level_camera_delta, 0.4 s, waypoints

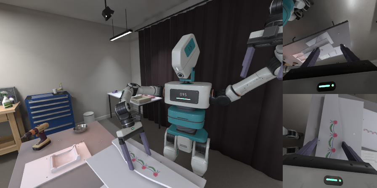R -19 428 481, 31 90 -30, -69 0 -72, 107. L 435 40 436, -31 94 -15, 45 0 -89, 90. Base. Camera 703, -1 22 98, 100 3 0

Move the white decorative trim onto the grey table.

R491453532513513502490 L501500501500500500500
